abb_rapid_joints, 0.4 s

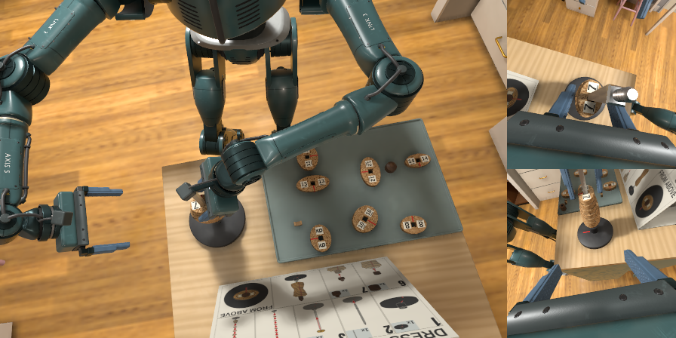R joints 87 37 -86 50 -48 93 -93, 563 -209 185, -21 67 -71, 96 30 0, 110. L joints 90 24 -88 87 -83 60 -14, 524 -30 182, 14 -53 -84, -97 -26 0, 56. Torso joints 371. Base. Camera 694 152 900, -33 -10 -94, -4 100 -9
T_ROB_R: MoveAbsJ [87.1,36.5,-86.4,49.8,-48.3,93.0,-92.7], vmax, fine, tool0;
T_ROB_R: g_MoveTo 110.0;
T_ROB_L: MoveAbsJ [89.9,24.2,-88.0,87.3,-82.6,59.9,-13.8], vmax, fine, tool0;
T_ROB_L: g_MoveTo 55.8;
Set_torso [370.5];
Set_base [0.0,0.0,0.0];

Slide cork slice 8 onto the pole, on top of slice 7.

T_ROB_L: MoveAbsJ [91.2,28.8,-86.5,90.3,-80.6,62.1,-15.1], vmax, fine, tool0;
Set_base [0.0,0.1,0.0];
